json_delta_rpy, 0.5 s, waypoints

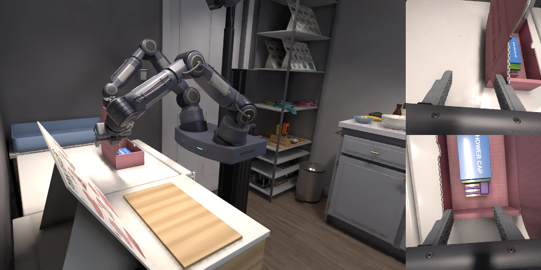R 483 -200 927, 3 34 -94, 100 -7 0, 60. L 611 42 986, -5 -77 -64, -100 7 -1, 62. Base. Camera 906 921 1271, -63 -73 -27, -76 64 5

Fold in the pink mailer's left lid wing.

{"right": {"position": {"x": -0.4, "y": 0.4, "z": -5.7}, "rotation": {"roll": -0.1, "pitch": 0.0, "yaw": -0.3}}, "left": {"position": {"x": -43.1, "y": -19.4, "z": -0.6}, "rotation": {"roll": 0.0, "pitch": 0.0, "yaw": -0.1}}, "base": {"forward": 0.1, "left": 0.0, "turn_left": 0.0}}
